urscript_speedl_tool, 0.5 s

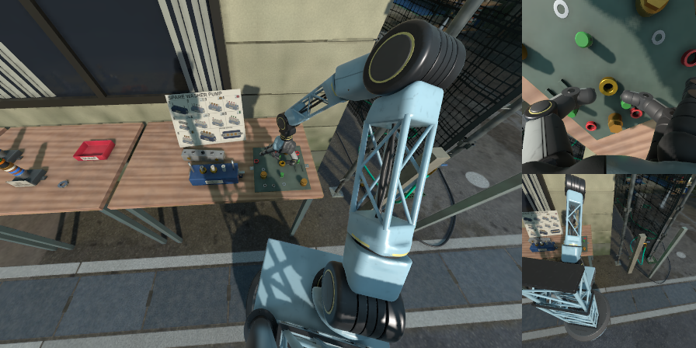R 122 766 630, 0 100 0, -85 0 52, 40, tips 0 -33 158, 30 124 157, 0 30 161, -30 122 159. Base. Camera 1627, 0 82 57, 100 0 0

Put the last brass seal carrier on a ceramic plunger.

speedl(in_tool([0.001, -0.001, 0.024, 0.00, 0.00, 0.00]), a=5)
rq_move(188)
set_thumb([0.000, 0.000, 0.000])
set_index([0.000, 0.000, 0.000])
set_middle([0.000, 0.000, 0.000])
set_ring([0.000, 0.000, 0.000])
set_base([0.000, 0.000, 0.000])
